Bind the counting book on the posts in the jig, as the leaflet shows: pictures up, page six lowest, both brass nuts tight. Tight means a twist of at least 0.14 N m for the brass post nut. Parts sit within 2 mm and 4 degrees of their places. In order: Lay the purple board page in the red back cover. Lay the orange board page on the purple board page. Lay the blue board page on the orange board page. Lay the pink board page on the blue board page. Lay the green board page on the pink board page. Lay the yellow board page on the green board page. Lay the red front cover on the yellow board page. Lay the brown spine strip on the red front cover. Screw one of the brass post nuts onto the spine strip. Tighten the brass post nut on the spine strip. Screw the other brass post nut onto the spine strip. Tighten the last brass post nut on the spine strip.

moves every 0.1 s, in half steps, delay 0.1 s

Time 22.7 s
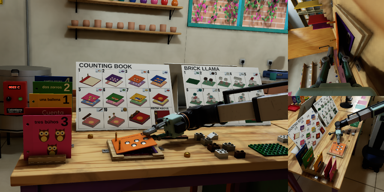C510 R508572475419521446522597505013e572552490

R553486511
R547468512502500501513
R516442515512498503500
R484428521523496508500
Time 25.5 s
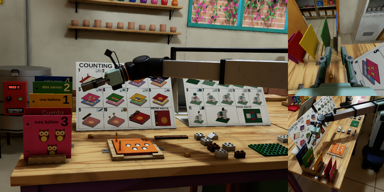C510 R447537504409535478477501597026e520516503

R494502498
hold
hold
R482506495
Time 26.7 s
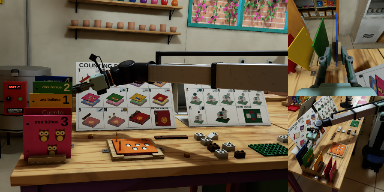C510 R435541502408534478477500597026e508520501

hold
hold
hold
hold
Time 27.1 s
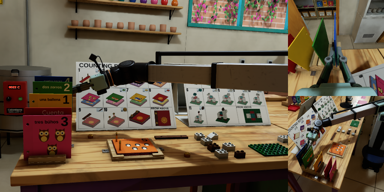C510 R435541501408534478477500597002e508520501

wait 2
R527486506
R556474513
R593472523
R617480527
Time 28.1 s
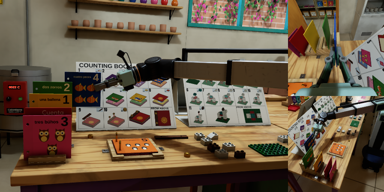C510 R463537508409534478477500597002e532516505

R594514493471502490500
R566522477460504488500
R545526465456504487500
R537528462454502486500
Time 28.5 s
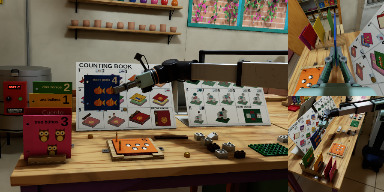C510 R478539506410535474479519596002e548518505

R539526463452502485500
R537526462452502485500
R537526462452502485500
R538526461454502486500
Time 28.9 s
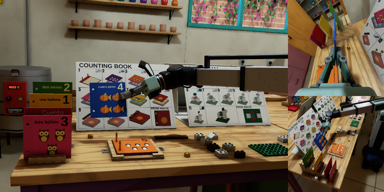C510 R485544500412533465483547587002e553522504

R538526461452502485500
R538526461452502485500
R537526462452502485500
R539526463454502486500
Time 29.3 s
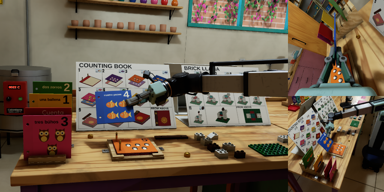C510 R491548493414530458490570570002e558528501

R539526463455502485500
R539524463454502486500
R539524463452502485500
R539526463452504485500
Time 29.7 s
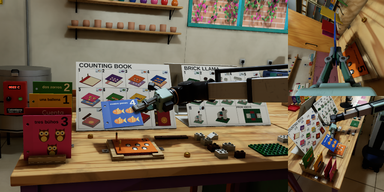C510 R498553487416524451497588548002e563534498

R537526462452504485500
R538526461455502485500
R537528462454502486500
R537530467458502487500
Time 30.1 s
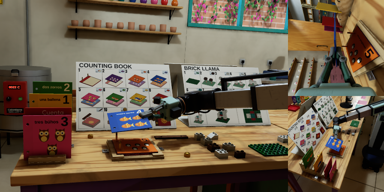C510 R504557480417517447506597522002e569541494

R527540474468502491500
R515548484480500494500
R506538494
R501522498
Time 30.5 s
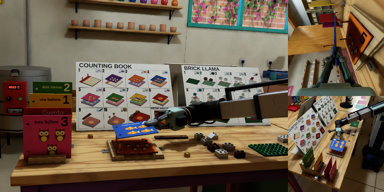C510 R509564476417511445511599503002e574549491

hold
hold
hold
R500504500500502500500
R501508498
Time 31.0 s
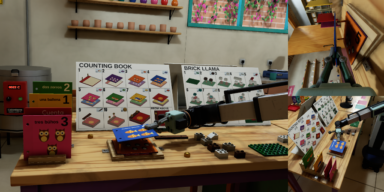C510 R509566476417511445512599503002e573552491

R501514498501502498500
R500516500501502496500
R499518502503502492500
R497518501503502488500
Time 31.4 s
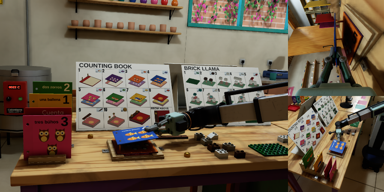C510 R509568476417513446513599503002e574553490

R498516499504500486500
R498514499503500485500
R498508499
hold
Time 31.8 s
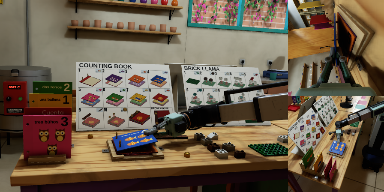C510 R509571475418520447521598505002e573552490

hold
hold
R500500500500500500510
R500500500500500500507
hold
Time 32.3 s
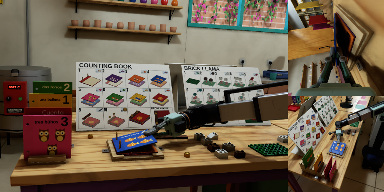C510 R508571475418521447522597505002e573552490

hold
hold
hold
R520502506
R539500509
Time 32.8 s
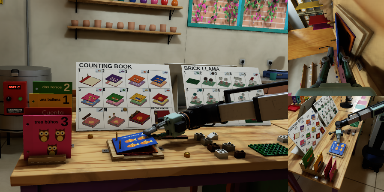C510 R508571475418521447522597505013e573552490

R552486513
R547468509502500501513
R520448499512498503500
R492438487523496508500
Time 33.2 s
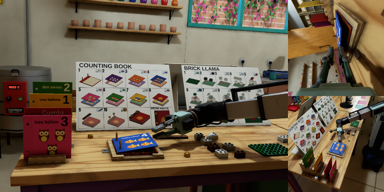C510 R516568477418521447522597505013e579550491

R463450476534494513500
R451472470542494516500
R444488468544494517500
R444494468547496517500
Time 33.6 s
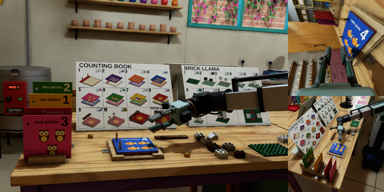C510 R511560473418526449514595526026e576541487

R446496466547496517500
R446496466547496517500
R446494466544494517500
R444494468544494517500
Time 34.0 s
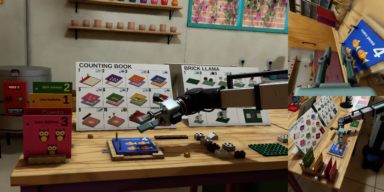C510 R501560468417532455504585552026e569537480

R444494468545494515500
R444494468545494515500
R444494468545496515500
R444494468546496518500
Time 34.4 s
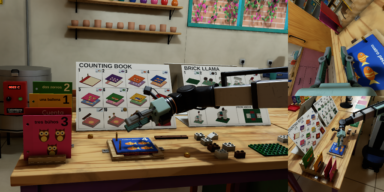C510 R491559462415535460494569573026e561534472

R446494466546494518500
R446494466547494517500
R446494466545494515500
R444494468545494515500
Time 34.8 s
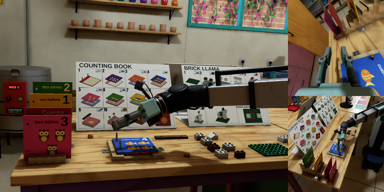C510 R482558456413537467486545588026e554533464

R444494468544494517500
R443494467544494517500
R437498465544496517500
R431502464542496516500
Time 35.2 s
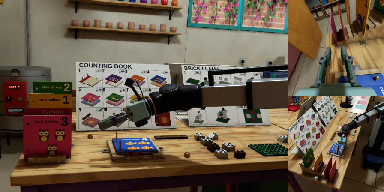C510 R472556451410536474479519596026e546532457

R426510470531496511500
R430516475517498507500
R452514485
R476508493502500501500
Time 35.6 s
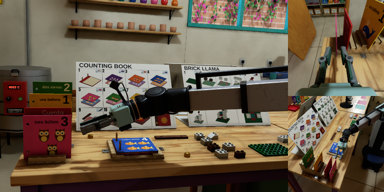C510 R459558446409534478477500597026e536534450

hold
hold
hold
R482506495
R463514490
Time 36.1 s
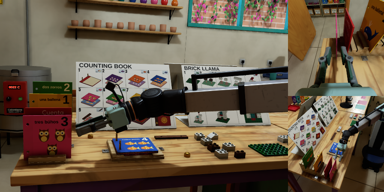C510 R458559445409534478477500597026e533535449

R448520487
R451520487
R467512492
R483506496
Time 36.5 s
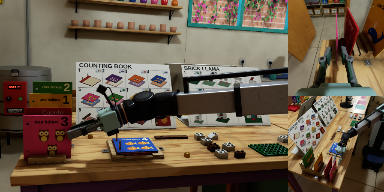C510 R451561444409534478477500597026e526538448

hold
R500500500500500500474
hold
hold
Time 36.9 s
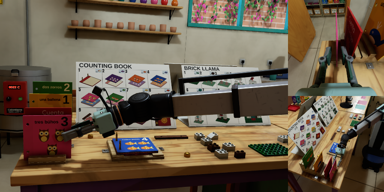C510 R449562443409534478477500597026e524538448

hold
hold
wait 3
R517480504
R538460508
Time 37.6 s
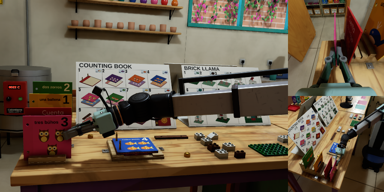C510 R449562443409534478477500597002e524538448

R573450517
R600452523
R618460528
R624460530
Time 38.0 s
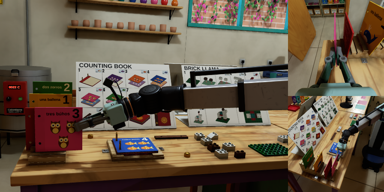C510 R459555446409534478477500597002e534532449

R626460531
R620464532496500499500
R598478529484502494500
R572494529471502490500
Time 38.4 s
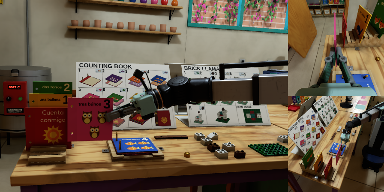C510 R480548451409534478477500597002e555526453

R544506527460502488500
R530512527456502487500
R523514527454502486500
R522516524454502486500
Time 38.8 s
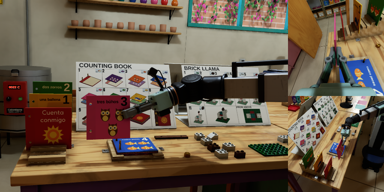C510 R491548455410535473479521595002e563525459

R522516524455502485500
R521514523455504485500
R522514524457504486500
R521514523456502487500
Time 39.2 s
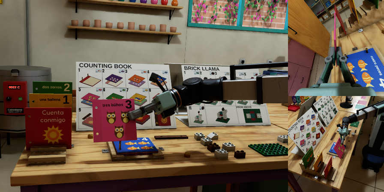C510 R495551460413534465483548586002e565528467

R522514524456502487500
R522514524454502486500
R522514524455502485500
R522514524457502486500
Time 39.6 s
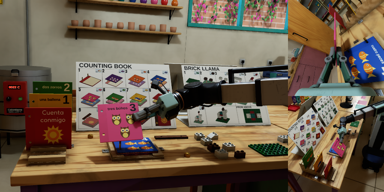C510 R498553464415530457490570570002e567532474

R522514524457502486500
R522516524456504487500
R522514524454504486500
R521514523454504486500
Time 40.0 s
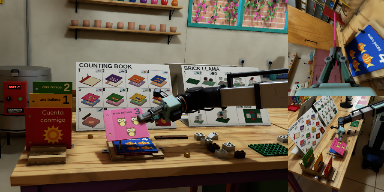C510 R502556468416525451497587549002e569537481

R521514526456502487500
R522516524456502487500
R522516524457502486500
R521520523460502488500
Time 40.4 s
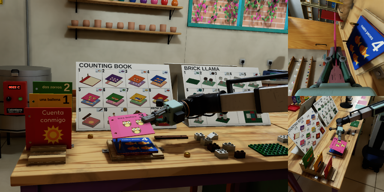C510 R506558472417517447505597524002e572543486

R513532516471502490500
R508542510482502495500
R504534505
hold
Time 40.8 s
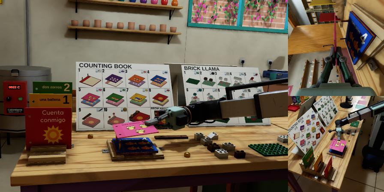C510 R509563475417512445511599504002e574550490

hold
hold
R498504499
R498510499
R498516499499500497500
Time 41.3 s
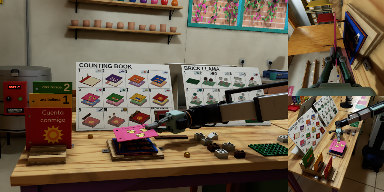C510 R509566476417511446512599503002e574552490

R499518502501500496500
R499516502501500491500
R497514501503500488500
R498510499504500486500
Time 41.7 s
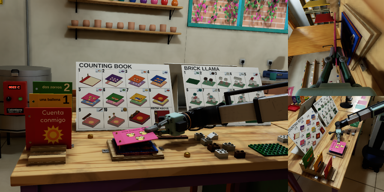C510 R509569476417513446514599503002e574553491

R498510499503500488500
R498506499501500491500
hold
hold
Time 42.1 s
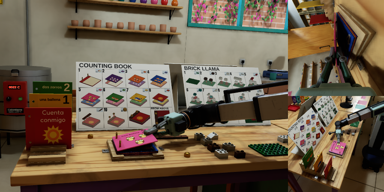C510 R509570476418520446521598505002e573552490

hold
R500500500500500500510
R500500500500500500507
hold
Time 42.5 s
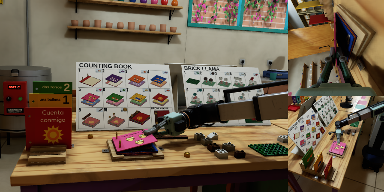C510 R508570475419521446522597505004e573551490

hold
hold
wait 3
R521502504
R539500509
